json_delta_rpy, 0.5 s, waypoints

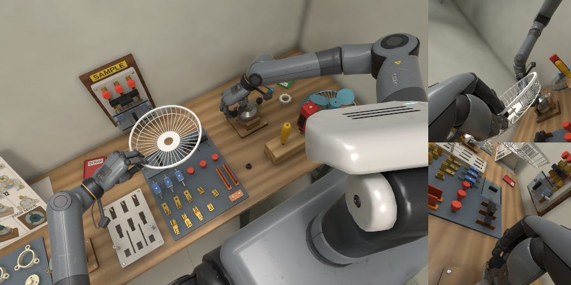R 575 -165 101, 0 -1 -100, 36 93 -1, 17, tips 17 28 123, 25 62 125, 6 61 124, -13 40 65. L 491 209 230, 24 -64 -73, -25 68 -69, 0, tips 17 -42 123, 24 -54 124, 6 -51 124, -14 -43 57. Base. Camera 58 140 928, 47 -18 -87, -50 -86 -9

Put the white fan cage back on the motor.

{"right": {"position": {"x": 0.5, "y": 0.4, "z": -0.3}, "rotation": {"roll": -0.3, "pitch": -0.3, "yaw": -9.8}, "grip": 0.00, "thumb": {"thumb_x": 3.9, "thumb_y": 30.9, "thumb_z": -12.1}, "index": {"index_x": -1.0, "index_y": -13.8, "index_z": -6.0}, "middle": {"middle_x": 0.0, "middle_y": -11.0, "middle_z": -6.3}, "ring": {"ring_x": -0.1, "ring_y": 0.0, "ring_z": -5.9}}, "left": {"position": {"x": -0.2, "y": 0.0, "z": 0.3}, "rotation": {"roll": -0.2, "pitch": -0.1, "yaw": 0.0}, "grip": 0.01, "thumb": {"thumb_x": 9.4, "thumb_y": -46.0, "thumb_z": -32.0}, "index": {"index_x": -3.0, "index_y": 31.8, "index_z": -21.8}, "middle": {"middle_x": 1.0, "middle_y": 27.4, "middle_z": -21.5}, "ring": {"ring_x": 0.1, "ring_y": -0.1, "ring_z": 0.0}}, "base": {"forward": -0.1, "left": 0.0, "turn_left": 0.0}}
